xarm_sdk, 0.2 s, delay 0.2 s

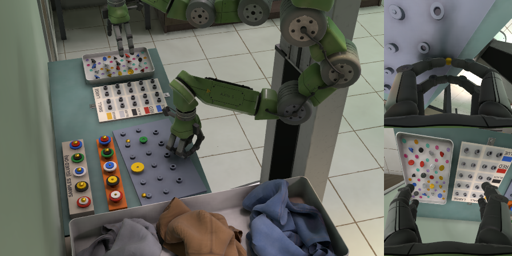R 395 -418 164, 0 0 -100, 0 100 0, 126, tips 18 -74 147, 18 74 147, -18 74 147, -18 -74 147. L 338 53 18, 0 0 -100, -90 -43 0, 8, tips 18 12 130, 18 -12 130, -18 -6 130, -18 6 130. Base. Camera 803 1208 1174, -30 -70 -65, -92 38 0
right.set_servo_cartesian([395.0, -418.4, 163.8, 179.9, -0.1, 180.0])
right.set_gripper_position(850)
right.move_thumb(18.4, -73.9, 146.7)
right.move_index(18.4, 73.7, 146.7)
right.move_middle(-18.4, 73.7, 146.7)
right.move_ring(-18.4, -73.7, 146.7)
left.set_servo_cartesian([338.1, 52.5, 17.7, -179.9, -0.2, -64.8])
left.set_gripper_position(54)
left.move_thumb(18.4, 12.5, 130.4)
left.move_index(18.4, -11.6, 130.3)
left.move_middle(-18.4, -6.0, 129.5)
left.move_ring(-18.4, 6.3, 129.6)
base.move(0.0, 0.0, 0.0)

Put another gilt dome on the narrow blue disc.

right.set_servo_cartesian([394.5, -418.3, 164.1, 179.9, 0.0, 180.0])
right.move_ring(-18.4, -73.6, 146.7)
left.set_servo_cartesian([398.7, 51.4, 44.1, -180.0, -0.1, -64.9])
left.set_gripper_position(0)
left.move_thumb(18.4, 7.8, 128.4)
left.move_index(18.4, -4.7, 127.3)
left.move_middle(-18.4, -0.4, 127.0)
left.move_ring(-18.4, 0.8, 127.1)
base.move(0.1, 0.0, 0.0)
